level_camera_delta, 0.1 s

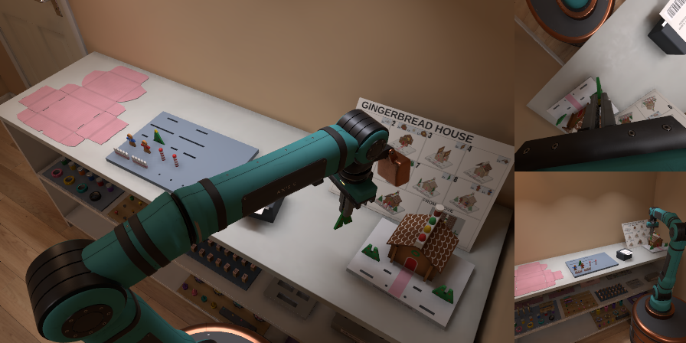R 171 737 582, -1 100 1, -46 -1 89, 5. Camera 959, -3 72 69, 100 5 0

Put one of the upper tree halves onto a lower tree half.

R572503453500484499495
